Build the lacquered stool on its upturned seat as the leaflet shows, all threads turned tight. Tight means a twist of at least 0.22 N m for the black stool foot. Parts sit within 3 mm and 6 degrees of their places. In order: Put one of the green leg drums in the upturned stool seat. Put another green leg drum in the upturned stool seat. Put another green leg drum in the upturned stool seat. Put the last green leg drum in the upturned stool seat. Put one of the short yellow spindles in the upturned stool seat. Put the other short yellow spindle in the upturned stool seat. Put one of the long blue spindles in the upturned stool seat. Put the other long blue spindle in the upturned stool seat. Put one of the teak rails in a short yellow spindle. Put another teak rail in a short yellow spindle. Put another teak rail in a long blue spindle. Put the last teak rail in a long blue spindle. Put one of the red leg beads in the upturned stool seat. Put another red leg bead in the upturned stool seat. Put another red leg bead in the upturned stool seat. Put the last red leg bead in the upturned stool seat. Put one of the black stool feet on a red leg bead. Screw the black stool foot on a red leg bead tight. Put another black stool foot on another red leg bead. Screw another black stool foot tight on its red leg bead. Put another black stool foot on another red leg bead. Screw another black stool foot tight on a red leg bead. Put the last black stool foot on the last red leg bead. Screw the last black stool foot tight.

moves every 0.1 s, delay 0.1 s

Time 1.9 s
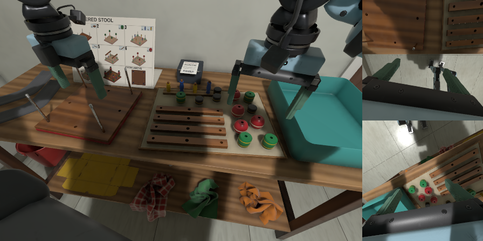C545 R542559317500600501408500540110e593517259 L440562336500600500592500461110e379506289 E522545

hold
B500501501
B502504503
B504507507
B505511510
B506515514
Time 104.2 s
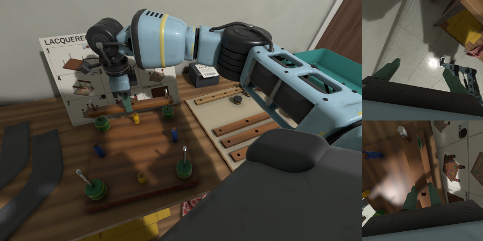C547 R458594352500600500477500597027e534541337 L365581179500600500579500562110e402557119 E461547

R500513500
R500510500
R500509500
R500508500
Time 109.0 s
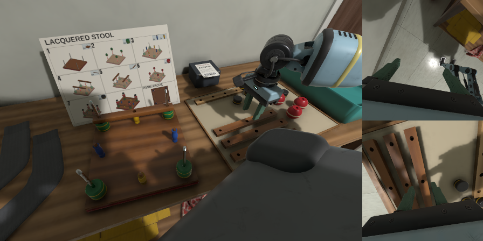C547 R562603352499600500463500593042e625542307 L365581179500600500579500562110e402557119 E461547

R500524500
R500520500
R500514500
R500507500
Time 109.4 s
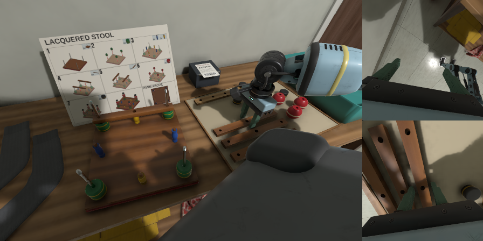C547 R562613353499600500463500593042e624542308 L365581179500600500579500562110e402557119 E461547

hold
hold
R500500500501500500460
R500500500501500500460
R500500500500500500460
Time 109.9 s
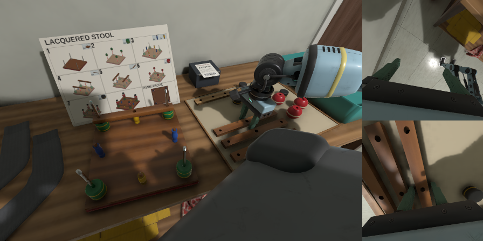C547 R562614353499600501463499593034e624542308 L365581179500600500579500562110e402557119 E461547

R500500500499500500472
hold
R500500500500500500500
hold
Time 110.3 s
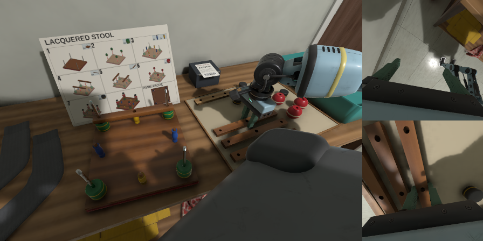C547 R562614353500600500463499593028e624542308 L365581179500600500579500562110e402557119 E461547

hold
R499488500
R497475499
R490464495
R481459490
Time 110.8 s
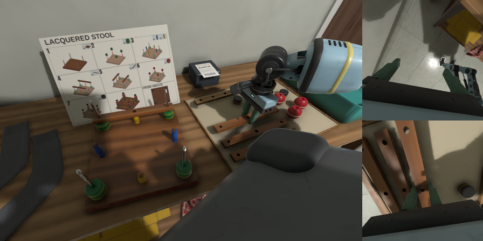C547 R560604352499600501463499593028e624542308 L365581179500600500579500562110e402557119 E461547

R470464484500501500500
R462472480500502500500
R457480477
R454485476499502500500e470498528 Le500500499
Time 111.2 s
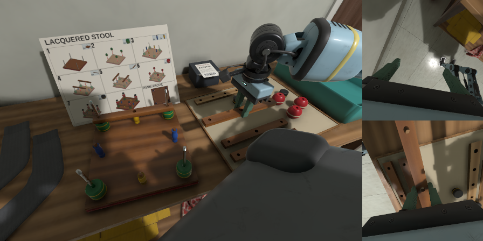C547 R544591344499600501465499594028e617542316 L365581179500600500579500562110e402557119 E461547

R453489476499503500500e466495529
R453489476
R453490475500502500500
R453490476500502500500
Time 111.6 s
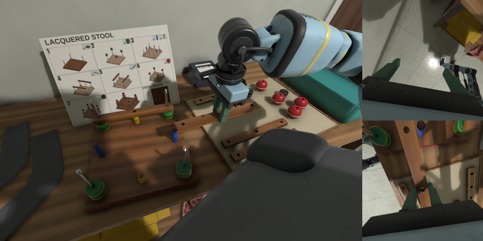C547 R526587335500600500468500595028e606540325 L365581179500600500579500562110e402557119 E461547

R453489476500502500500e452491523
R454489476500502501500
R453489475500502501500
R453490475499502500500
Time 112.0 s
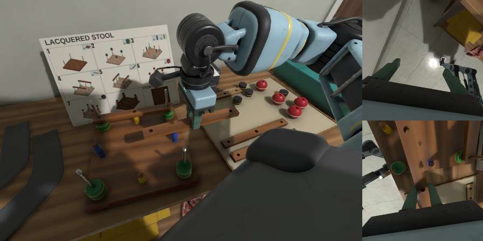C547 R503582323500600501471499596028e579537338 L365581179500600500579500562110e402557119 E461547

R453490476500502500500e444490508
R454489477500503501500e447487503
R454489476
R455489476500502501500
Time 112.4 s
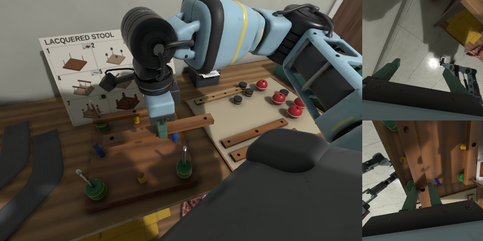C547 R486577314500600500475500597028e561533340 L365581179500600500579500562110e402557119 E461547

R460491479
R466493483500501500500
R475494487
R484496491
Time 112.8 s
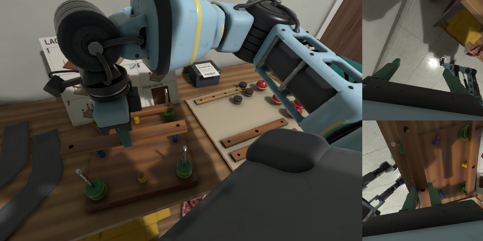C547 R469574305500600500476500597028e540530338 L365581179500600500579500562110e402557119 E461547

R492498496
R497499499
hold
hold
hold
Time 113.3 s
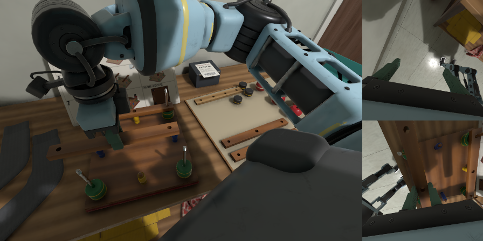C547 R466573304500600500476500597028e535529336 L365581179500600500579500562110e402557119 E461547

R508501493
R516502487
R520503484500501501500
R519505485e510498502
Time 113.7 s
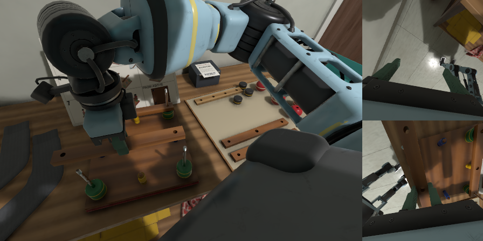C547 R470574300499600500476499597028e537529337 L365581179500600500579500562110e402557119 E461547

R512509490500500500500
R504512496
R501513499
R500510499
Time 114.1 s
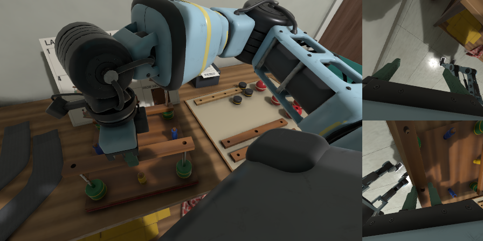C547 R474578296499600501477499597028e540530338 L365581179500600500579500562110e402557119 E461547

R500506500
hold
hold
hold
R500511500
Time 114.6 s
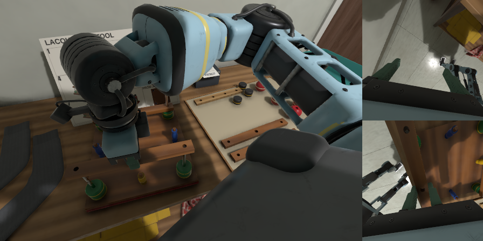C547 R474581296499600501477499597028e540532338 L365581179500600500579500562110e402557119 E461547

R500522500
R500528500
R500528500
R500524500
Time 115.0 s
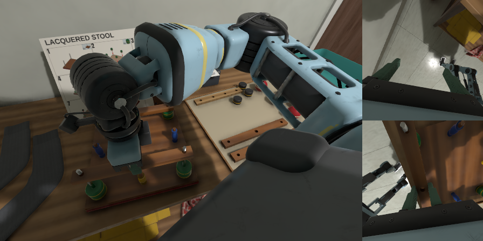C547 R474590296499600501477499597028e540538338 L365581179500600500579500562110e402557119 E461547

R500518500
R500513500
R500510500
R500509500
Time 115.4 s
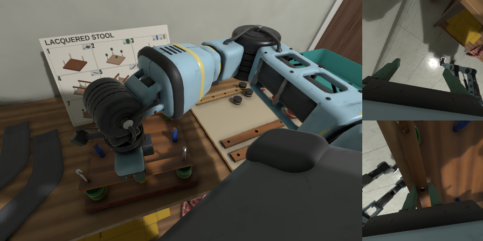C547 R474598297499600501477499597028e540542338 L365581179500600500579500562110e402557119 E461547

R500508500
hold
R500501500
hold
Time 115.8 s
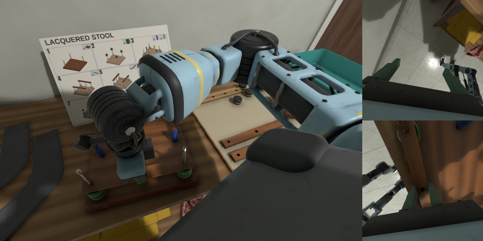C547 R474600297499600501477499597028e539543338 L365581179500600500579500562110e402557119 E461547

hold
R500501500500500500514
hold
hold
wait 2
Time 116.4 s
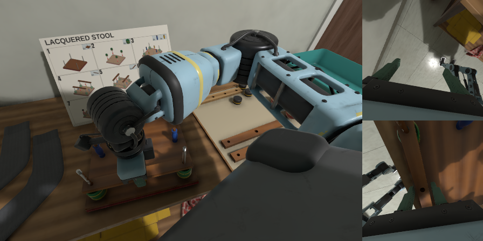C547 R474600297499600501477499597042e539543338 L365581179500600500579500562110e402557119 E461547

hold
R500487500e500490500
R501473500e501481500
R504459503
R509452507500500500503
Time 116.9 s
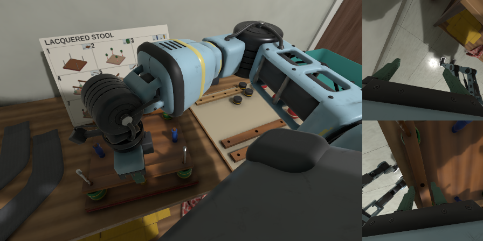C547 R475590297499600501477499597042e541537338 L365581179500600500579500562110e403557119 E461547

R519454514500499500500
R530463521
R539477527500498500500
R544490530
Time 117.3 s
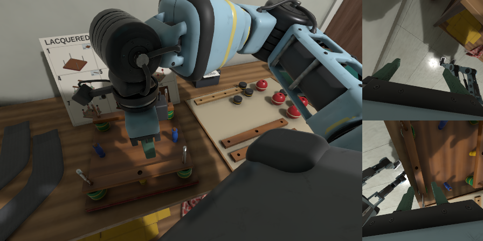C547 R487574305498600501475499597045e556530340 L365581179500600500579500562110e403557119 E461547

R547500530500498499500e560506498
R548505529500497499500e559507493
R547508527500497499500e559509489
R548511526500498499500
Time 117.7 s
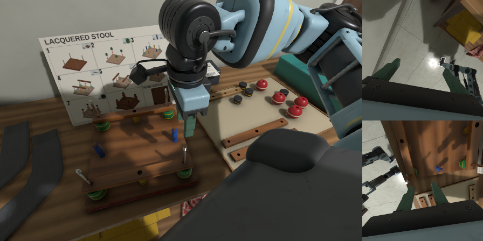C547 R505574316499600501472499596045e576532338 L365581179500600500579500562110e402557119 E461547

R548513525500498499500
R549514524500498500500
R549514522500498500500
R549515521500497499500
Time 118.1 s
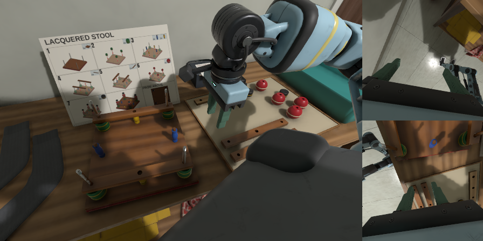C547 R529581328499600500468499595045e606539325 L365581179500600500579500562110e402557119 E461547

R549516520500497499500
R550517519500498500500
R549518517500498500500
R548519516501498499500
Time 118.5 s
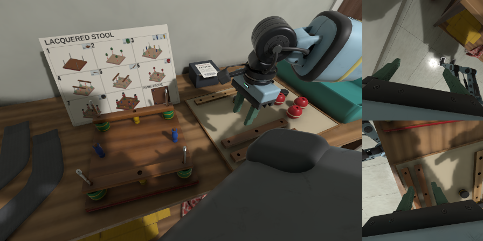C547 R548587335499600500465500594045e620541313 L365581179500600500579500562110e402557119 E461547

R542520514501498499500e523503469
R533520510e516503476
R522519507e509502485
R512516503500500500500
